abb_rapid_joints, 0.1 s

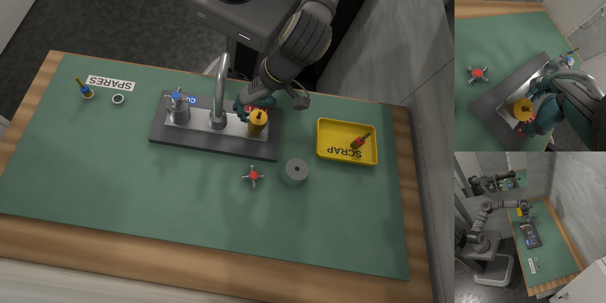R joints 94 -67 98 80 50 82 74, 439 295 103, -15 31 -94, 43 -84 -34, 46, tips -1 12 103, 22 70 106, 6 71 105. Torso joints 481. Base. Camera 752 372 616, -35 -16 -92, -52 85 5
MoveAbsJ [93.5,-67.2,97.9,79.8,49.9,81.6,73.7], vmax, fine, tool0;
g_MoveTo 46.0;
Set_thumb [-0.7,11.9,102.9];
Set_index [22.2,70.2,105.6];
Set_middle [6.1,70.8,105.2];
Set_torso [481.3];
Set_base [0.0,0.0,0.0];

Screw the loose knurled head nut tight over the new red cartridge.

MoveAbsJ [94.8,-64.2,95.8,73.9,46.7,85.6,70.2], vmax, fine, tool0;
g_MoveTo 67.8;
Set_thumb [10.6,-0.7,103.7];
Set_index [20.3,78.4,105.5];
Set_middle [5.6,82.0,104.7];
Set_base [-0.2,-0.2,0.0];
